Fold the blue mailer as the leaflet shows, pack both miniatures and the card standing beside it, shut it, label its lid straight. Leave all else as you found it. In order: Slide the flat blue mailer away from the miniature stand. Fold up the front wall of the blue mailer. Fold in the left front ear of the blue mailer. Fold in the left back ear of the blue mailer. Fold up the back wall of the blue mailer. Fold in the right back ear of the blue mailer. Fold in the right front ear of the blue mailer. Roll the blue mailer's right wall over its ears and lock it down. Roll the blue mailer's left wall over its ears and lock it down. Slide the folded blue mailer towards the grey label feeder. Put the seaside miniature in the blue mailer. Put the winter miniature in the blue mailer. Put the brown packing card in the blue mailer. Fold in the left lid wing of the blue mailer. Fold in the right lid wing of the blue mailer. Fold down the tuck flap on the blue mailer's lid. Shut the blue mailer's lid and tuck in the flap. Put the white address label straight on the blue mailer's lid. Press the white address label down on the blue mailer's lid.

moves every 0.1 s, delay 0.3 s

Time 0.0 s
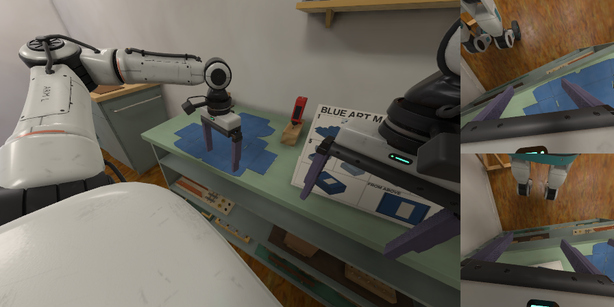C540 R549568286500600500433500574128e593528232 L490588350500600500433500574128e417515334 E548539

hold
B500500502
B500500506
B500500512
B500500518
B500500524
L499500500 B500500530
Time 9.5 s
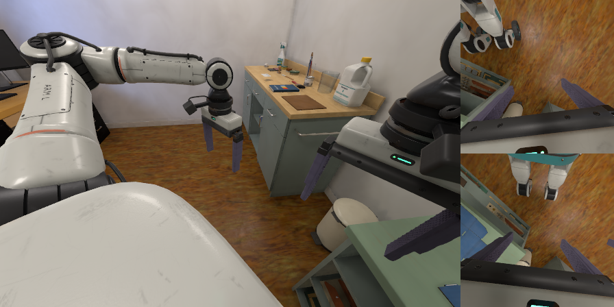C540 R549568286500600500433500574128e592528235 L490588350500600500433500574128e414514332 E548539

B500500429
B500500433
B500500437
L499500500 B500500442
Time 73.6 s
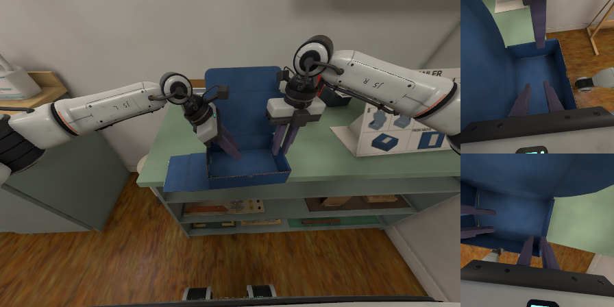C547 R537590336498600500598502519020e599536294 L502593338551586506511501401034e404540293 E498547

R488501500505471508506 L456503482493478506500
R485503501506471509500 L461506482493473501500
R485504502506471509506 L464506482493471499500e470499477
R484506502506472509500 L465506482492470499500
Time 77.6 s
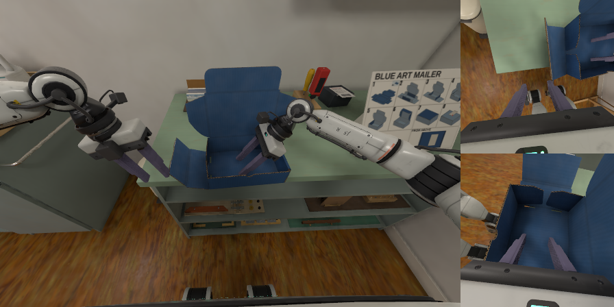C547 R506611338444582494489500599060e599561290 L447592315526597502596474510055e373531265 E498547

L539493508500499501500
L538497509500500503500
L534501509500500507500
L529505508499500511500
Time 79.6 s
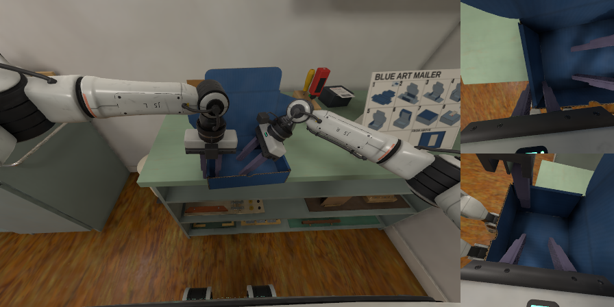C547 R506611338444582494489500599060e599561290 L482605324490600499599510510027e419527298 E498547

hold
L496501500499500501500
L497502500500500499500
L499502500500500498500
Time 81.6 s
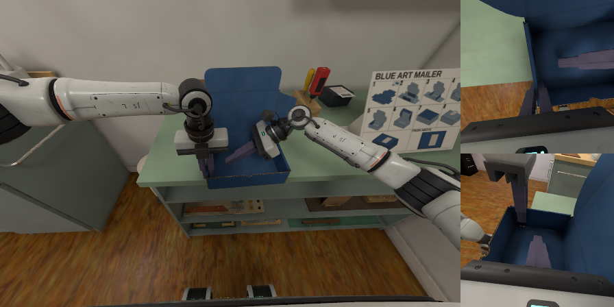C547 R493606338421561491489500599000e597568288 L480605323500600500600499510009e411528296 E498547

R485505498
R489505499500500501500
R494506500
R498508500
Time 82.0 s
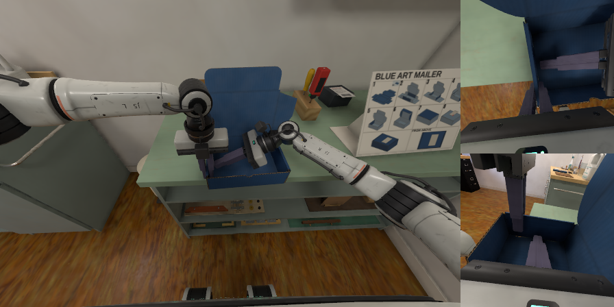C547 R483609337413548491490500599000e591577286 L480605323500600500600499510009e411528296 E498547

R499507499
hold
hold
L501501500500500499514
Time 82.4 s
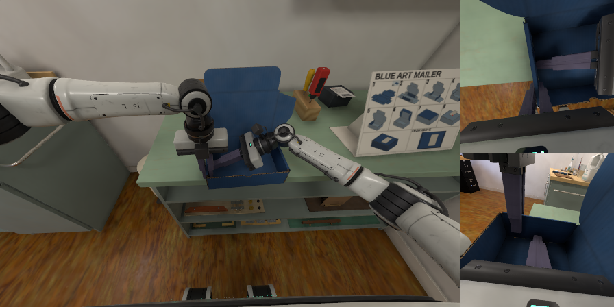C547 R481610337412547491490499599000e589578286 L480605324500600500599500510009e411528296 E498547

L501501500500500499511
hold
L501501500500500500500
hold
hold
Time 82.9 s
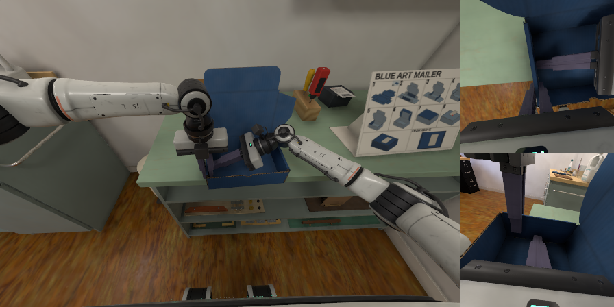C547 R481610337412546491490499599000e589578286 L480605324501600500599499510009e410528296 E498547

L499492501
L499477501
L498468502500500501500
L498468503
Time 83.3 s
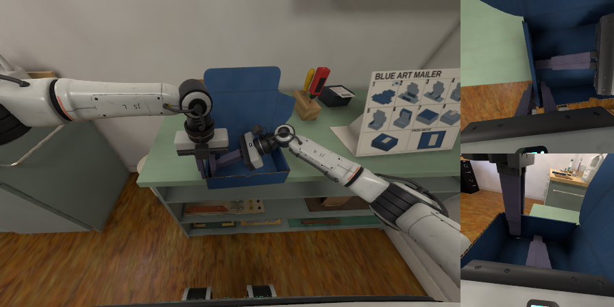C547 R481610337412546491490499599000e589578286 L480605323501600500599499510020e411528296 E498547

L504477509
L511490517
L512501518
L506508511
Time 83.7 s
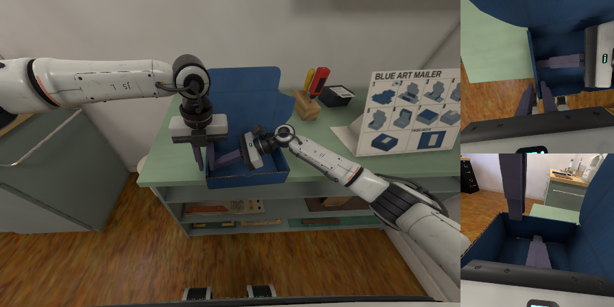C547 R481610337412546492490499599000e589578286 L480593324500600501599500510020e411522295 E498547

L501512505
L500514502
L500513501
L499514501
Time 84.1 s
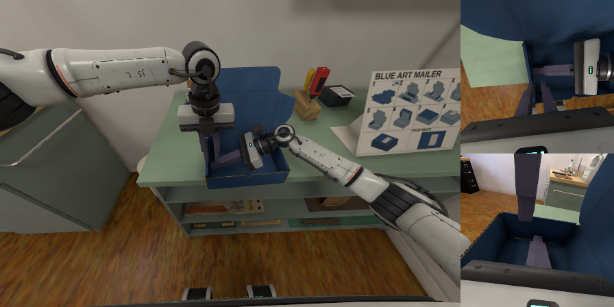C547 R481610337412546491490499599000e589578286 L484592330500600500599500510020e417522297 E498547

L499515501
L499515501
L499508501
L499495501
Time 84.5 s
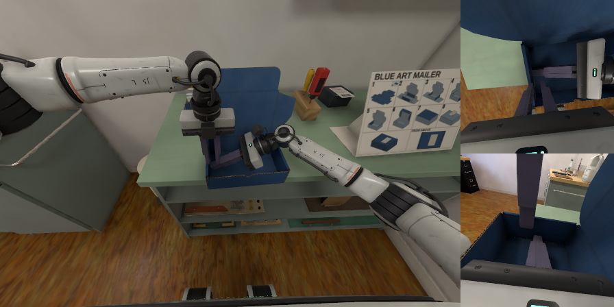C547 R481610337412546492490499599000e589579286 L484595331500600501599500510020e417524298 E498547

L499489501
L500491501
hold
hold
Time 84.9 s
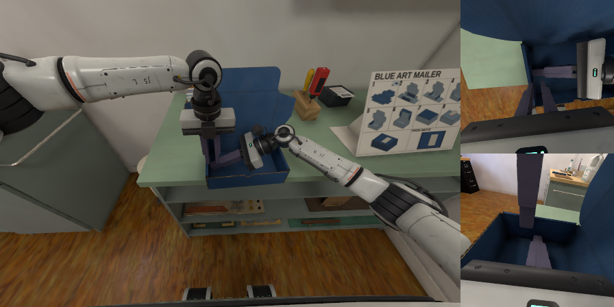C547 R481610337412546491490499599000e589578286 L484594330499600500599501510020e417523297 E498547

hold
R502501500 L492487498
R506495500499500497530 L484475495500499500509
R520491502500500489500 L476477493502497500500
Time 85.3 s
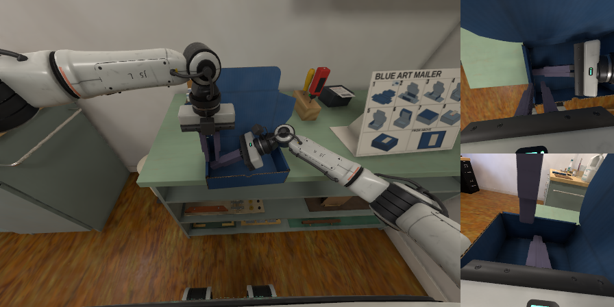C547 R481610337412546491490499599000e589578286 L484592331500600500599500510020e417522297 E498547

R535490502502500481540 L470485492503496501518
R537494501503500477540 L467491492503496502500e471490484
R533500498502500477540 L466494492503495502509
R529506498501500480540 L464495492504494502500
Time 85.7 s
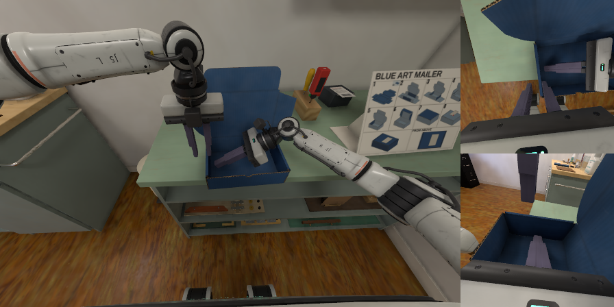C547 R487607338418556492490500599000e592574287 L476583328500600503599500513037e410519294 E498547

R525510498501499484527 L464497491504494502509
R518514499501499490500e503492501 L465497491503494502500
R511515500e504498498 L465496492503494502509
R505509501 L465496492504495502500
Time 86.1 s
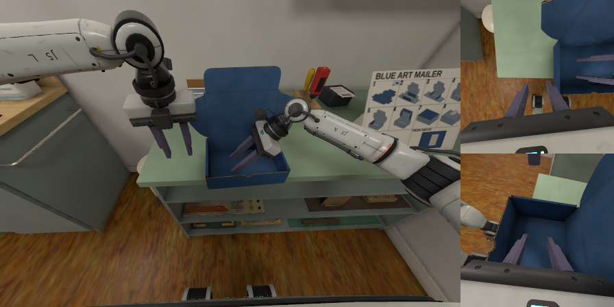C547 R502608337439579494490500600060e597562290 L460580324497600509598501521055e397515286 E498547

R506508502500501499500 L465497492504495502509
R512508506500506499500 L465497492503494502500
R521508511500511499500 L466496492503494502509
R525508513500513499500 L466496493504495502500
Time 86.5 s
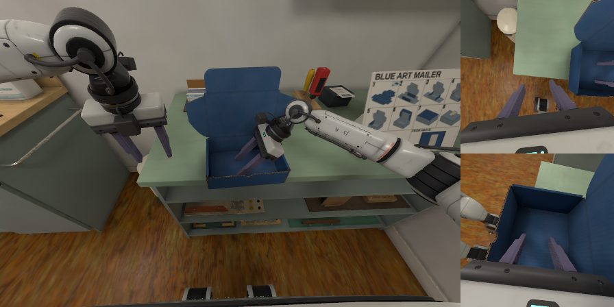C547 R505611337443582494490500599061e599560291 L445579321493599515595502530073e385516276 E498547

R525508513500513498500 L465497492504495502509
R524508514499513498500 L464496492504494502500
R524508514499513498500 L464496492504494502509
R525508514500514499500 L465496492503494502500
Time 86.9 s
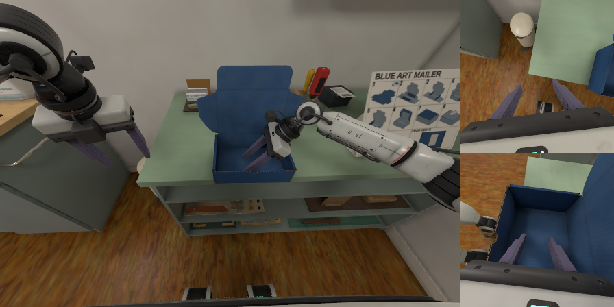C547 R513611342443582503505500600061e604559287 L429577317490597520593502538091e374519264 E498547

R526508513500514499500 L465496492503494502509
R526508514499514498500 L465496492504494502500
R525508514499514498500 L465497492504494502510
R525508514499514499500 L465497492503495502500
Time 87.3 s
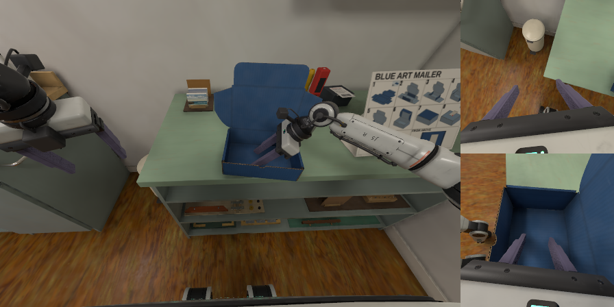C547 R522611348444582514524500597061e609558283 L413575313486596525589501546109e367524250 E498547

R525508513499514499500 L465496493504495502509
R526508513499514498500 L465496492504494502500
R526508512499513499500 L468496492503494502500
R526508513499514499500 L480498496
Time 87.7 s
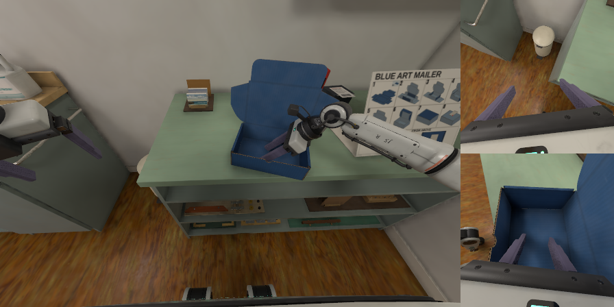C547 R532611354448582525543500590060e613557279 L397573309481594530584500554127e362529236 E498547

R525508513499514499500 L494499499501499501500
R526508513499514499500 L500500501
R526508513499514499500
R526508513499514499500
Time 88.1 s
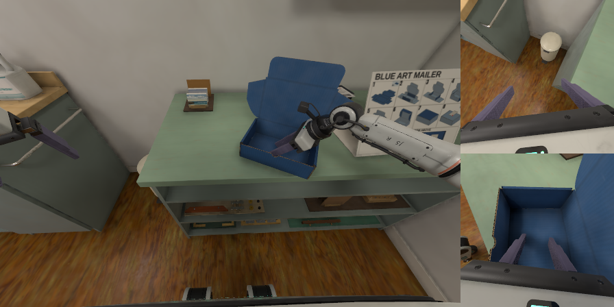C547 R542611360454582535560500580060e617556276 L386572306478592532581499559128e361534226 E498547

R525508512498513499500
R517508507498508499500
hold
hold
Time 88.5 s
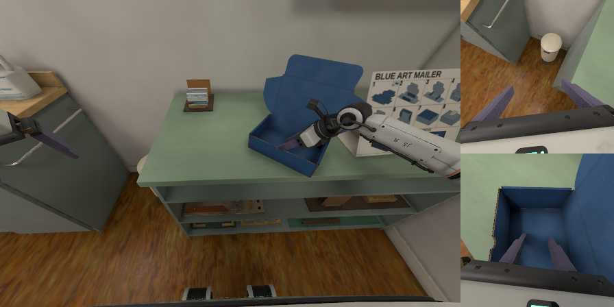C547 R552611366462582543575500566060e619555274 L386572306477592533581499559128e361534225 E498547

hold
R504509500499505499500
R505510500499508499500
R505510500498510499500
R505510500498511499500
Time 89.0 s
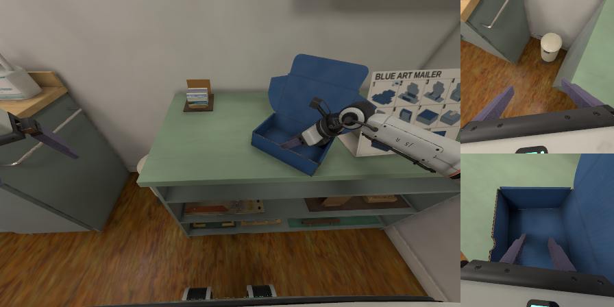C547 R554611367464582544577500563060e619555273 L386572306477592533581499559128e361534225 E498547

R505510500498511499500
R505510499498511499500
R504510499
R503508499
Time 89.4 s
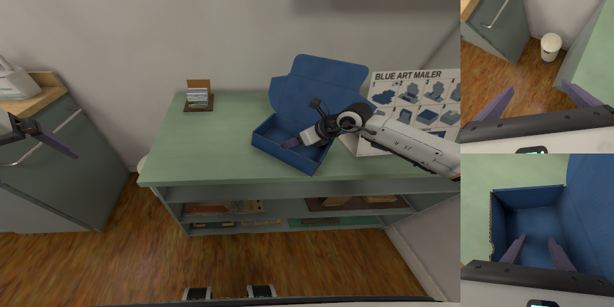C547 R556611367470582549585500553060e619555273 L386572306477592533581499559128e361534225 E498547

R504498498
R505485496
R504465495500501500500e506484498
R505453491
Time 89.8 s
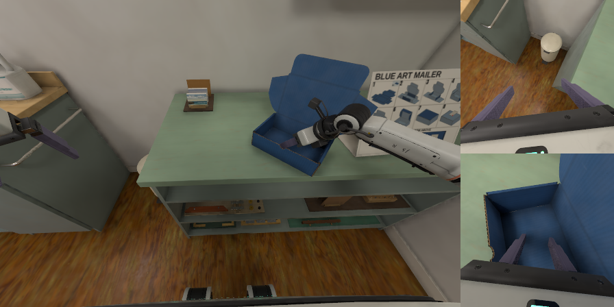C547 R556611367474582551589500545061e619555273 L386572306477592533581499559128e361534225 E498547

R501452487499498499500
R493457484498494497511
R479468478497488493500
R465480473495482489521
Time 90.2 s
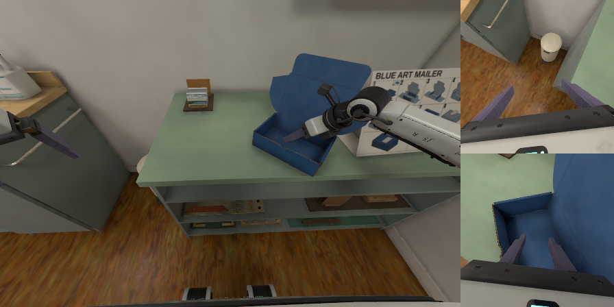C547 R559597364476582551590500544061e622549271 L386571306477592533581499559128e361534225 E498547

R459488471495480488500
R458491470495479488531
R458492470495479488500
R458492470495479487509
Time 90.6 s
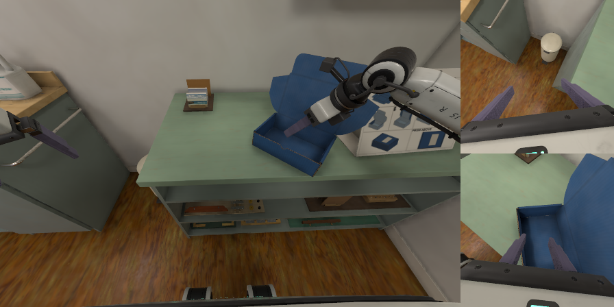C547 R550583355476587543581493559061e619544276 L386571306477592533581499559128e361534225 E498547

R458492470495479487500
R459491471495479488510e461482527 Le500499500
R459491471495480488500
R459491471495480488509e456476521
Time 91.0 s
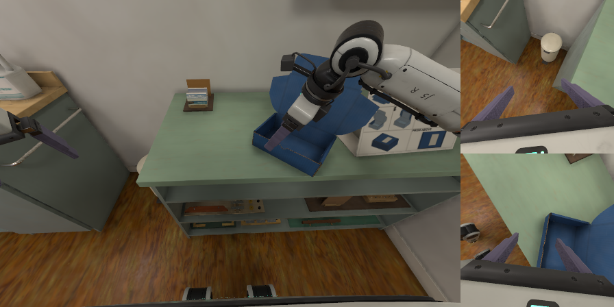C547 R532579341482594530555484582101e607539288 L386571306477592533581499559128e361534225 E498547

R459491471495479488500e454468516
R463491473495481489500e456466510
R478495484497489494500e473478504
R493499495499496499500
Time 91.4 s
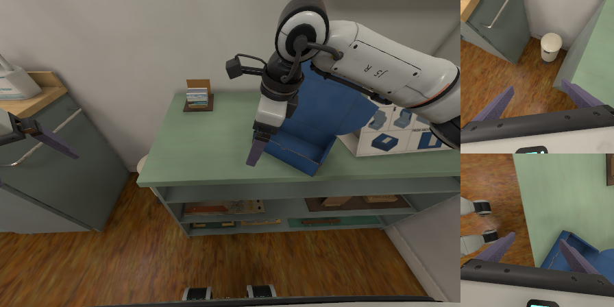C547 R513575328493598519523483596120e588530299 L386572306477592532581499559128e361534225 E498547

hold
hold
hold
hold
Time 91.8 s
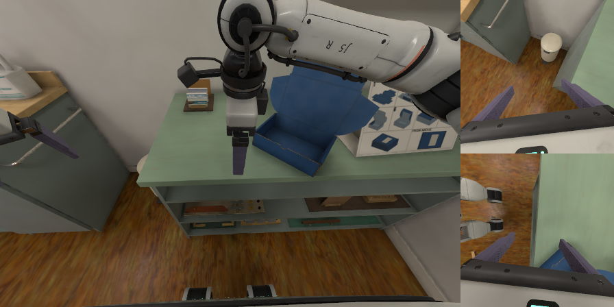C547 R503572320501599514503486599120e576520302 L386572306477592533581499559128e361534225 E498547

R500499500
hold
hold
hold
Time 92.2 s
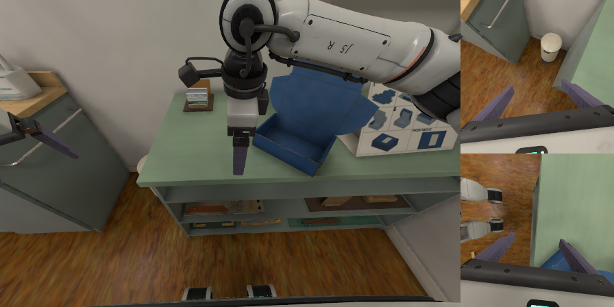C547 R503572320500599514503486599120e576521302 L386572306477592533581499559128e361534225 E498547

B501500502
B503500510
B506500521
R499500501 L499501500 B509500533
B512501543
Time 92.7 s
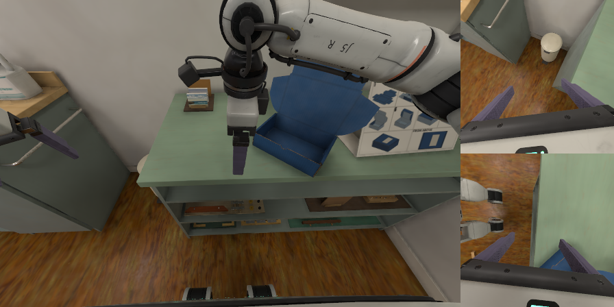C547 R503572320500599514503486599120e576521301 L386572306477592533581499559128e361534226 E498547

R499500500 L499500499 B514501552
B517501559
B519501566
B520501571
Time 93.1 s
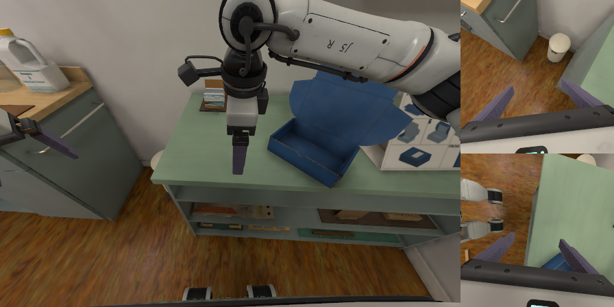C547 R503572321500599514503486599120e578521299 L386572306477592533581499559128e361534227 E498547

R499500500 B520501574
R499500500 B521501576
B521502576
B521502574
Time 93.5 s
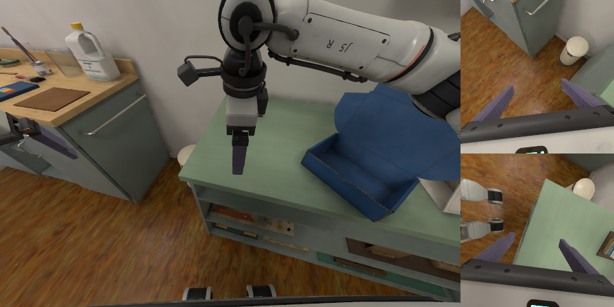C547 R503572320500599514503486599120e578521298 L385572305477592533581499559128e361534227 E498547

B519501571
B518501566
B517501559
B515501551
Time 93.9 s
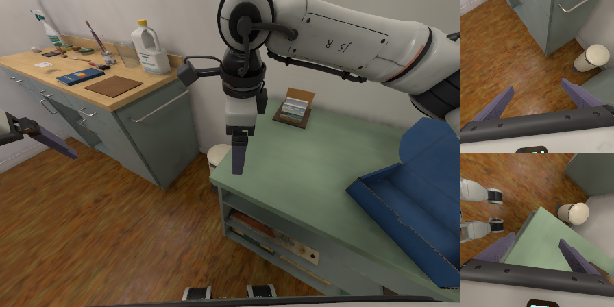C547 R503572320500599514503486599120e578521299 L386572305477592533581499559128e361534227 E498547

B512501543
R501500499 B509500533
L500500500 B506500522
L501500501 B502500511
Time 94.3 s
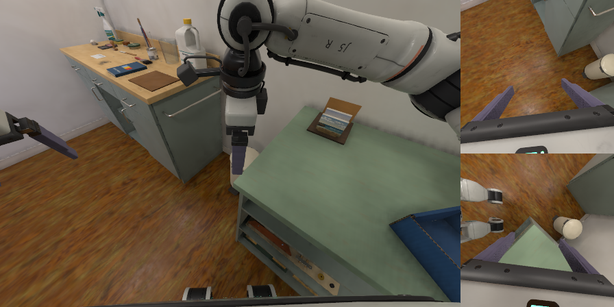C547 R503572320500599514503486599120e577520300 L386572305477592533581499559128e361534226 E498547

R501500500 L501500501 B500500501
B500500493
B500500487
B501500481
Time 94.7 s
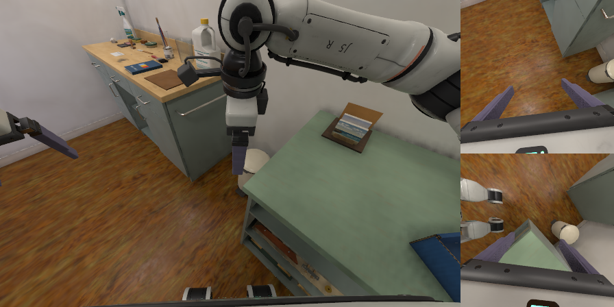C547 R503572320500599514503486599120e576521302 L386572306477592533581499559128e361534225 E498547

B501500475
R501500500 L501500501 B501500469
B501500463
B501500457
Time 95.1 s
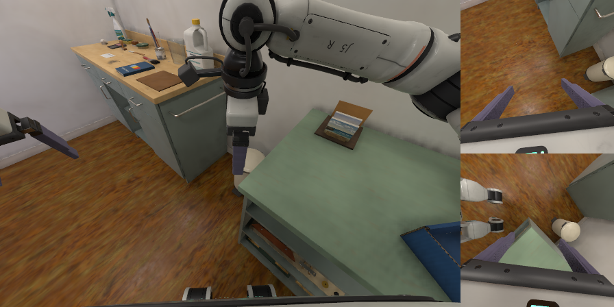C547 R503572320500599514503486599120e575521303 L386572306477592533581499559128e361534224 E498547

B500500451
B501500447
B501500442
B501500438
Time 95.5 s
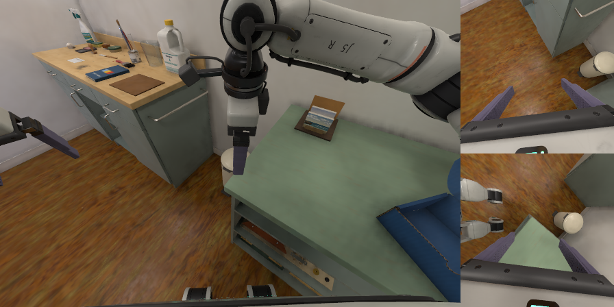C547 R503572320500599514503486599120e575521303 L386572306477592533581499559128e361534223 E498547

R501500500 L501500500 B501500434
B501500430
B501500427
L500500501 B502500424
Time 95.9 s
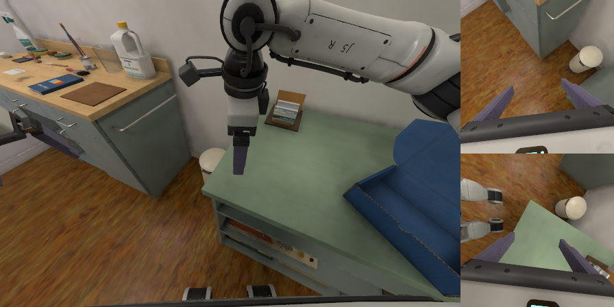C547 R503572320500599514503486599120e574521304 L386572306477592532581499559128e361534222 E498547

B502500422
R500500500500501499500 B501500420
B501499419
R500500500500500500500 B501499418
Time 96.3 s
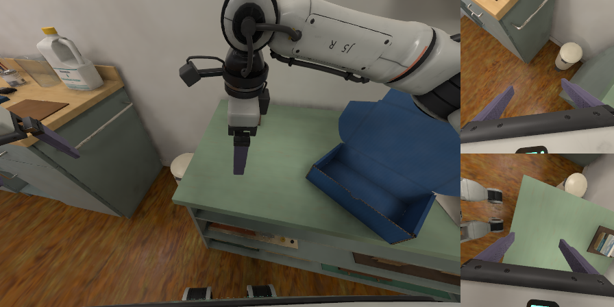C547 R504572320500599514503486599120e574521304 L386572306477592532581499559128e360534221 E498547

B502500418
B502500418
B501500419
B501500420
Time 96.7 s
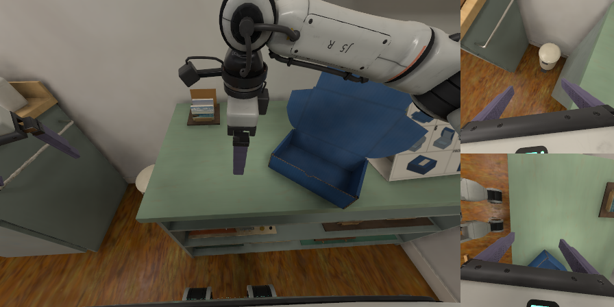C547 R503572320500599514504486599120e573521304 L386572306477592532581499559128e360534221 E498547

B501500421
B501500423
B501500426
B502500429
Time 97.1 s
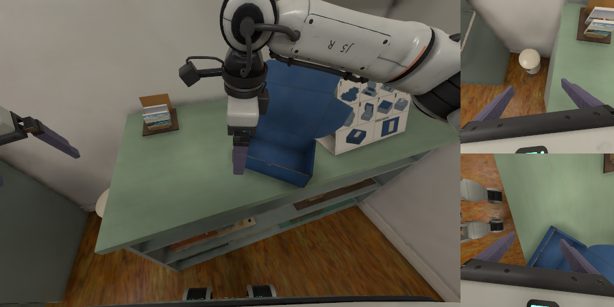C547 R503572321500599514504486599120e573521304 L386572306477592532581499559128e360534222 E498547

B502500432
R500500500 B501500436
L500499499 B501500441
B501500446
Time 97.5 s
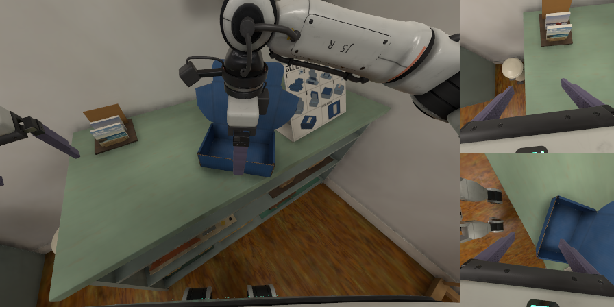C547 R503572321500599514504486599120e574521304 L386572306477592532581499559128e360534222 E498547

B501500450
B501500455
B500500461
R499500500 B500500467
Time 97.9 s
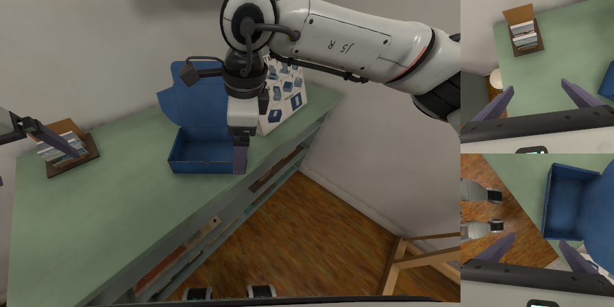C547 R503572320500599514504486599120e575521303 L386572306477592532581499559128e361534223 E498547

L499500499 B501500473
B501500479
B500500485
L500500499 B500500491
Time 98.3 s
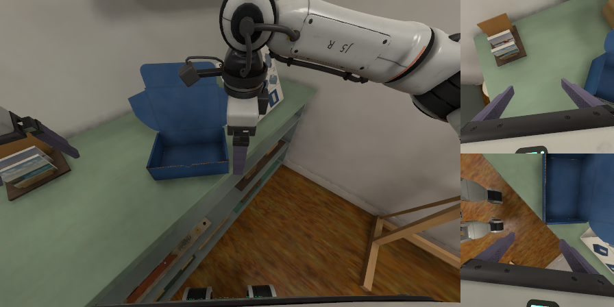C547 R503572320500599514504486599120e575521303 L386572306477592532581499559128e361534224 E498547

R499499499
R499500500
hold
hold
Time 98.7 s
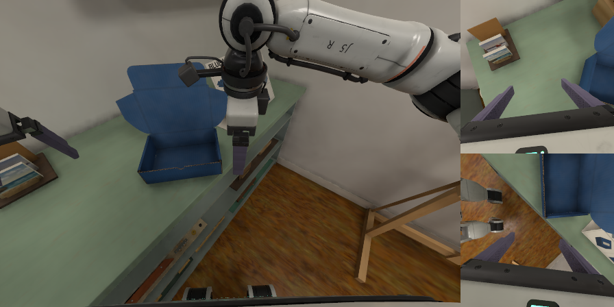C547 R503572320500599514504486599120e576521302 L386572306477592533581499559128e361534225 E498547

hold
E512499
E538496
E572492
E601488
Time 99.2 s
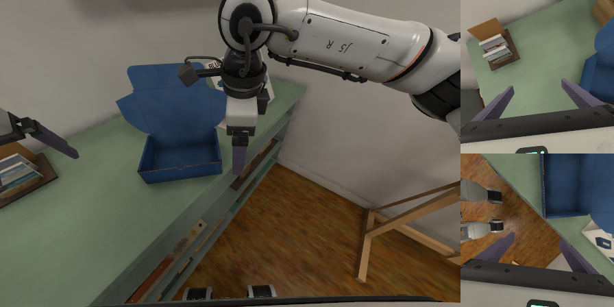C547 R503572320500599514504486599120e576521302 L386572306477592533581499559128e361534225 E498547

E615487
E611487
E590490
E556494
